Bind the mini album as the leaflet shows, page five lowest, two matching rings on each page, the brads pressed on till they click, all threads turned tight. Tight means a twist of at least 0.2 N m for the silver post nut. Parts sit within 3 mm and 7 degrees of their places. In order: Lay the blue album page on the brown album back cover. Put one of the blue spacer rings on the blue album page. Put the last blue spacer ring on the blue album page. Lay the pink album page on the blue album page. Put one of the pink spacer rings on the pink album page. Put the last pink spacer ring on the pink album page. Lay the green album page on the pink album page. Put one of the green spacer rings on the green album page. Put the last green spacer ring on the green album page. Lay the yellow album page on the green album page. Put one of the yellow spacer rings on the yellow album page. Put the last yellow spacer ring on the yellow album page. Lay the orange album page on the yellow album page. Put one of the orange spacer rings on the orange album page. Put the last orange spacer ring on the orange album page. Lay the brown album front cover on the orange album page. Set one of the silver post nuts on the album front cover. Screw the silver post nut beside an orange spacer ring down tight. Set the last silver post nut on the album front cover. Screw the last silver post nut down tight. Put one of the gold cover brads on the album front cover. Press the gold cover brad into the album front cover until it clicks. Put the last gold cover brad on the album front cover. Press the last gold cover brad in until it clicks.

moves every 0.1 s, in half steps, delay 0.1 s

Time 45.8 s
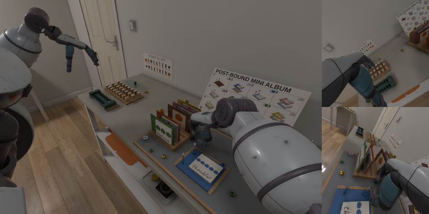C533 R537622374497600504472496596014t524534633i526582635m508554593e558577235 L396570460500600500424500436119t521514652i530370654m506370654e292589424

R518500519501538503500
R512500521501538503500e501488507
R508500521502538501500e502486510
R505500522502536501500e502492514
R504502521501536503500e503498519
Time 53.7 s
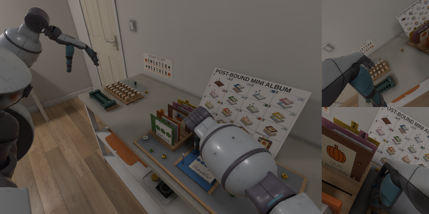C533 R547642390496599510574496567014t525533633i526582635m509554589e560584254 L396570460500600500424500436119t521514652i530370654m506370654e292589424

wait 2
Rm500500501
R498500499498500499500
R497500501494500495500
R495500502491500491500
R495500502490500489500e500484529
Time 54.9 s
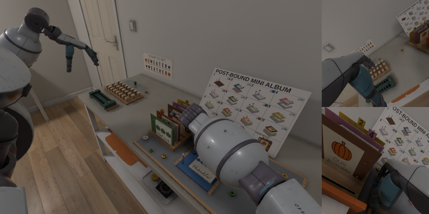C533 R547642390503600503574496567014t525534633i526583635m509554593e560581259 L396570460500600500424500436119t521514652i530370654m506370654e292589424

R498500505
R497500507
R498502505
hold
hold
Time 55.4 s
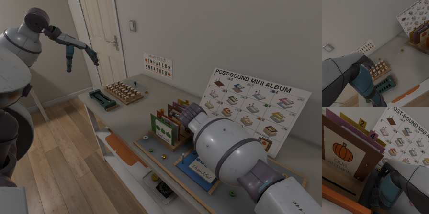C533 R546642391503600502574496567014t525534633i526583635m509554593e560581260 L396570460500600500424500436119t521514652i530370654m506370654e292589424

hold
Rt499503500i500496500
Rt499505500i500495500
Rt500504500i501495500
Ri500495500
Rt500501500i500495500
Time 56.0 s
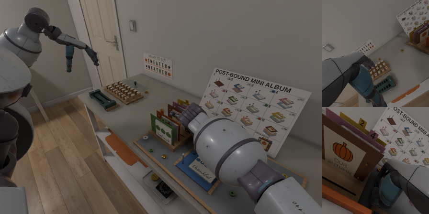C533 R546642391503600503574496567008t524538633i526578635m509554593e560581260 L396570460500600500424500436119t521514652i530370654m506370654e292589424

Rt500501500i501495500
Rt500502500i501495500
Rt500503500i501495500
Rt500504500i500498500
Rt500503499i500497498m500500499
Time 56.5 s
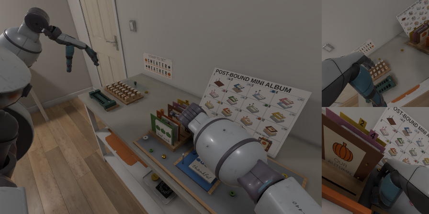C533 R546642391503600503574496567003t524540633i527572636m509554593e560581260 L396570460500600500424500436119t521514652i530370654m506370654e292589424

Rm500500497
Rt501504498i501495497m500500496
Rm500500496
Rt501505498i501494497m500500496
R500498500
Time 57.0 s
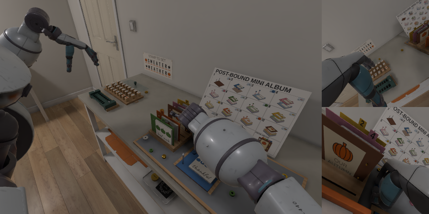C533 R546642391503600503574496567002t524540633i527572636m509554589e560581260 L396570460500600500424500436119t521514652i530370654m506370654e292589424

Rt500506498i501493497m500500497
R500494500
R500492500t500507497i501492496m500500497
R500492500t501508497i502491496
hold
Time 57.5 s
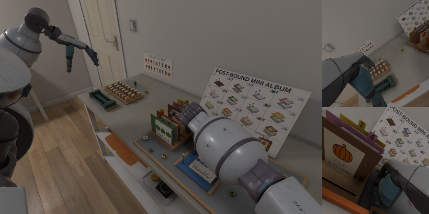C533 R546641391503600503574496567002t524540633i527572636m509554584e560581260 L396570460500600500424500436119t521514652i530370654m506370654e292589424

Rt501509496i502490495m500501498
hold
Rt501511496i502489494m500501497
R499488497
R499468497500498500500
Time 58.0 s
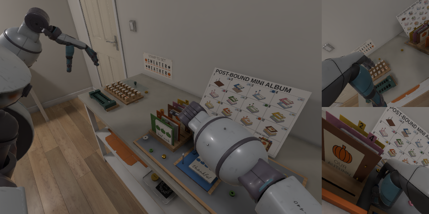C533 R546641391503600503574496567003t524540633i527571636m509555582e560581260 L396570460500600500424500436119t521514652i530370654m506370654e292589424

R496444494500494500500e502470490
R492424490500488500500e503458479
R486414483500480500500t501511495m500500498e502456472
R480418476500470500500e500462461
R476442470500466500500e499474453
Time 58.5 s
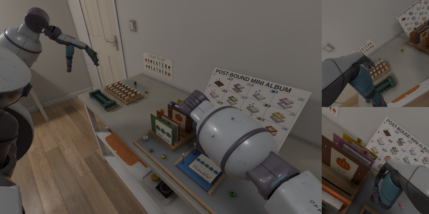C533 R544624388503600503566496575002t524541634i528571637m509556579e560571254 L396570460500600500423500436119t521514652i530370654m506370654e292589424

R475468469500464500500
R475490469499462502500
R475500467499462502500
R475502467499462502500
R474502466501462503500
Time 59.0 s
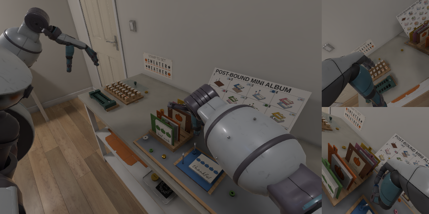C533 R537617380502600503538496592002t524541634i528571637m509556578e560571241 L396570460500600500423500436119t521514652i530370654m506370654e292589424

R475500469501462503500e493500457
R475500469499462502500e494498460
R475502469499462502500e493498466
R475504467499462502500
R475504467499462502500
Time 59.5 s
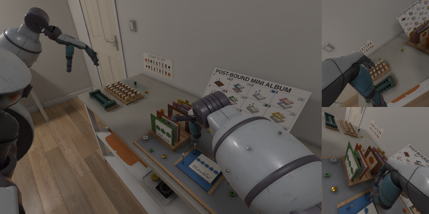C533 R530618371501600504504496600002t524541634i528571637m509556578e558571231 L396570460500600500424500436119t521514652i530370654m506370654e292589424

R475504467499462502500
R475506469499462502500
R475508469499462502500
R476510470499464502500e496506485
R478510470499466502500e496504489
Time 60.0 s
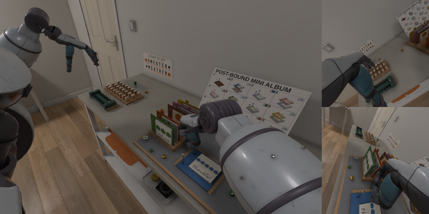C533 R524618364499600504474496596002t524541634i528571637m509556578e557573226 L396570460500600500424500436119t521514652i530370654m506370654e292589424

R482508477499472502500
R488506483499480502500
R493504490500488500500
hold
R498500499i501488493
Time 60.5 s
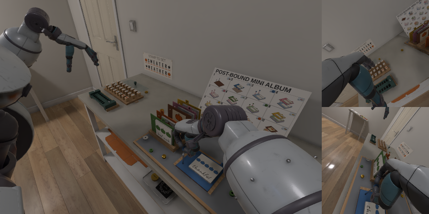C533 R520620358499600504453496588002t524541634i528571637m509556578e556574224 L396570460500600500424500436119t521514652i530370654m506370654e292589424

R500500500497500501500
hold
hold
R498504499
R498508499
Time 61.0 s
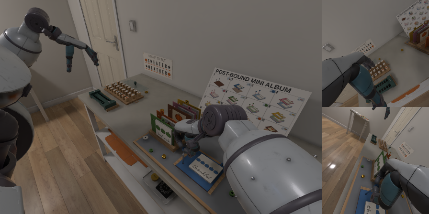C533 R520620358498600503453497588003t524540634i527571637m509556578e556574224 L396570460500600500424500436119t521514652i530370654m506370654e292589424

R499510497
R501512498
R498512499
R498510499
R498508499
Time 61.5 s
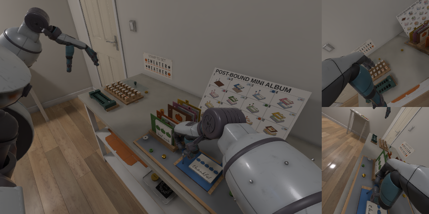C533 R520623358498600503453497588003t524540634i527571637m509556578e556575224 L396570460500600500424500436119t521514652i530370654m506370654e292589424

R500508500
R500508500
R500508500
R500508500
R500510500
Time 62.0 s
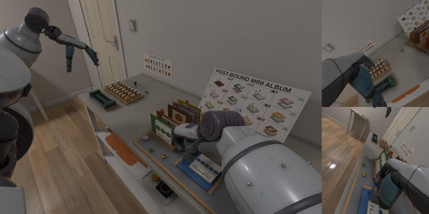C533 R519625358498600503453497588003t524540634i527571637m509556578e556576224 L396570460500600500424500436119t521514652i530370654m506370654e292589424

R500510500
hold
hold
hold
R500516500
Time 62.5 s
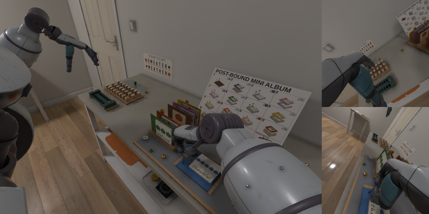C533 R519626358498600503453497588003t524540634i527571637m509556578e556577224 L396570460500600500424500436119t521514652i530370654m506370654e292589424

R500534500
R501548498e499512497
R502550501t501508497i502491495e500510496
R502544501t500505498i501493496
R500534500
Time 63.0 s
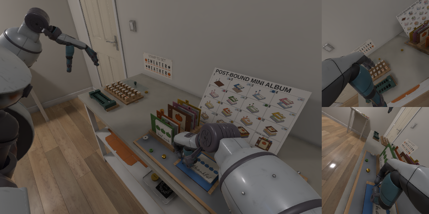C533 R519636358498600503453497588003t524540634i527571636m509556578e556579223 L396570460500600500424500436119t521514652i530370654m506370654e292589424

R501520498
hold
Rt501507497
Rt501508496i502492495
hold
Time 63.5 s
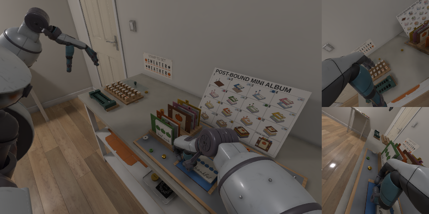C533 R520639358498600503453497588003t524540634i527571636m509556578e555581223 L396570460500600500424500436119t521514652i530370654m506370654e292589424

Rt500504498i501496498
Rt499500500i499500500
Rt500499500i499501500
hold
Rt500498500i500502500
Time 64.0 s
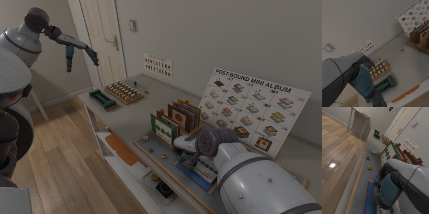C533 R520639358498600503453497588004t524540634i527572636m509556578e555581223 L396570460500600500424500436119t521514652i530370654m506370654e292589424

Rt500498500
Rt500495500i499505500m500500501
Rt500497500i499506500m500499507
Rt500499499i499505499m500498509
Rt500502499m500499510
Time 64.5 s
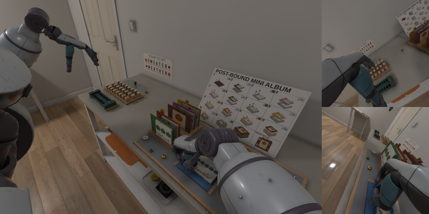C533 R520639358498600503453497588010t524536634i526577636m509555582e555581223 L396570460500600500424500436119t521514652i530370654m506370654e292589424

Rm500500507
Rm500501505
Rm500500503
hold
hold
R499480502
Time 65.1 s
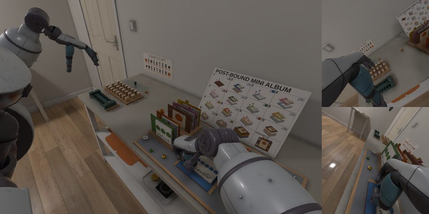C533 R520639358498600503453497588008t524538633i526579635m509554592e555581223 L396570460500600500424500436119t521514652i530370654m506370654e292589424

R499458502m500500501
R500438500
R501432498
R500440500e502472501
R500456500
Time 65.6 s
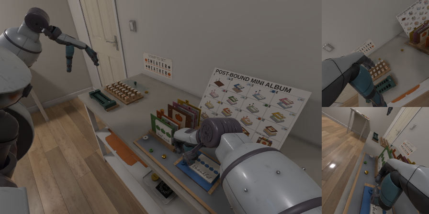C533 R520626358498600503453496588008t524538633i526579635m509554593e556576223 L396570460500600500424500436119t521514652i530370654m506370654e292589424

R500478500500500500500
R500492500
hold
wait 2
Rt501496505i499505507
Rt500483516i496521517
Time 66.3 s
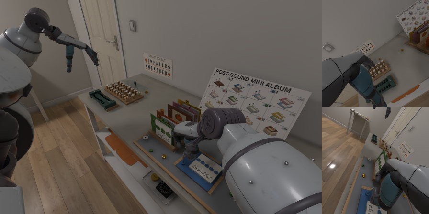C533 R519622358498600503453496588009t524538633i526579635m509554593e556575223 L396570460500600500424500436119t521514652i530370654m506370654e292589424

Rt500465520i496539518
Rt500461514i497539510
Rt500469504i500529500
Rt497482499i500513498
Rt497490499
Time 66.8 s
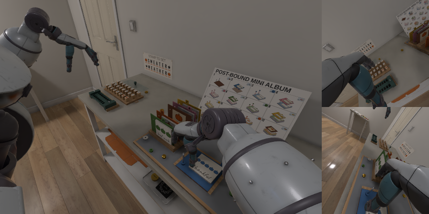C533 R520622358498600503453496588076t524494653i522627653m509554593e556575223 L396570460500600500424500436119t521514652i530370654m506370654e292589424

Rt498495499
hold
R500498500t500505501i500498501
R500480500t500509501i500495501
R500458500t500511501i500492502
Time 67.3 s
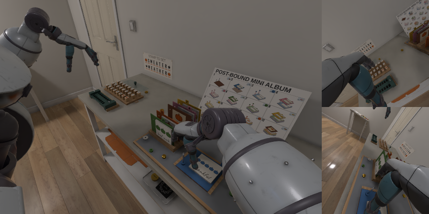C533 R519622358498600503453496588081t522490653i522628653m509554593e556575223 L396570460500600500424500436119t521514652i530370654m506370654e292589424

R501432503t500510500i500491501
R501418503499502502500t500510500i500490501e502466510
R504416511501510507500t500511500i500490500e501466512
R506426520501518512500t500511500i500490500e502474510
R511450529502524516500t500511500i500489500e502484514
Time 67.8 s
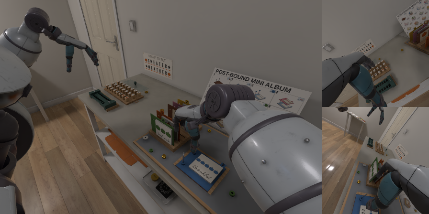C533 R520603359495600504457495590057t522506653i522613655m509554593e556569225 L396570460500600500424500436119t521514652i530370654m506370654e292589424

R514474533503526519500t500511500i500489500
R515494535502528521500t500510500i500489500
R515500535502530521500t500509500i500489500
R513500534504532520500t500509500i500489500
R511500534504532520500t500509500i501489500
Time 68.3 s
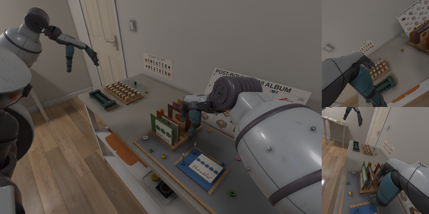C533 R523598369478597509485488598031t522523653i522594655m509554593e557568228 L396570460500600500424500436119t521514652i530370654m506370654e292589424

R514502533504530520500t500509500i501489500
R513504534502530521500t499509500i501489500e502500505
R513502534502530521500t500510500i501489500e502498505
R513500534504530520500t500510500i501494500e501500507
R511500534504530520500t500504500i501495500e501502507
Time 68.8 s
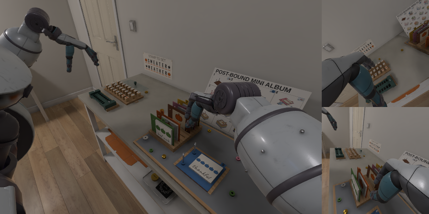C533 R526598379464591519515486598009t521537653i523578655m509554593e557568230 L396570460500600500424500436119t521514652i530370654m506370654e292589424

R511504534503530519500t500504500e502502510
R511504534503530519500t500506498i501492498m500500499e502500510
R511502534504532521500t500501500i500499500m499500500
R511500534504532521500t500501500
R512502532503530519500t500498501
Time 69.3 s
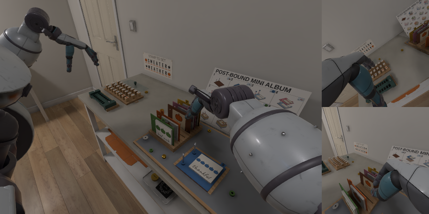C533 R529598388455583532544489589002t521541653i524574655m508554593e558569233 L396570460500600500424500436119t521514652i530370654m506370654e292589424

R511504534503530519500
R511504534503530519500
R509502533502532521500e504502521
R509500533502532521500e504504520
R509500533504530520500e504508521
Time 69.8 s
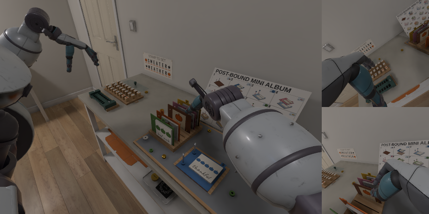C533 R531598397451574546567498574004t521541653i524575655m508554593e559570238 L396570460500600500423500436119t521514652i530370654m506370654e292589424

R511502534504530520500
R509502533502530521500
R508504532500530520500
R508504530502528516500
R507504527502526514500
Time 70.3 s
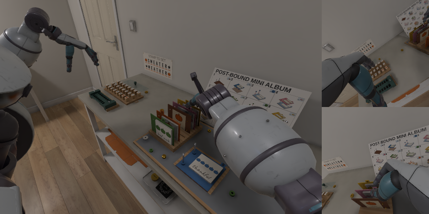C533 R534598406453564561584510554004t521541653i524575655m508554593e560574246 L396570460500600500424500436119t521514652i530370654m506370654e292589424

R504512520501518512500
R501516512501510507500e501508513
R500514504
hold
hold
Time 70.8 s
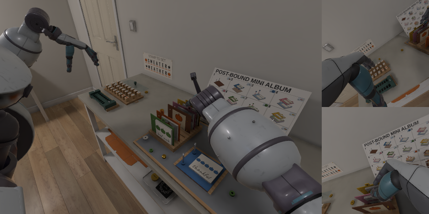C533 R535601409455561565587515546004t521541653i524575655m508554593e560576249 L396570460500600500423500436119t521514652i530370654m506370654e292589424

hold
R497516497
R494530495
R495538496
R498530499
R500518500
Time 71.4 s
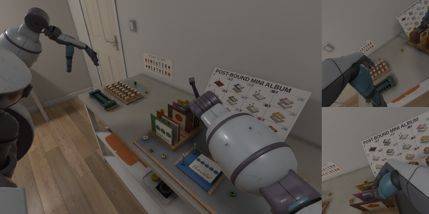C533 R534607409455561565587515546004t521541653i524575655m508554593e560580248 L396570460500600500424500436119t521514652i530370654m506370654e292589424

R500506500
hold
hold
R500500500t500505500i500496500
Rt500506500i501495500
Rt500506500i501494500
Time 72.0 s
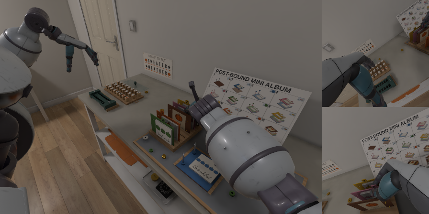C533 R534608409455561565587515546001t522543654i524573655m508554593e560581248 L396570460500600500424500436119t521514652i530370654m506370654e292589424

Rt500506500i501494500
Rt500505500i500495500
Rt500501499i500497499
Rt500507497i501492497m501500498
Rt501514494i502486494m501499496
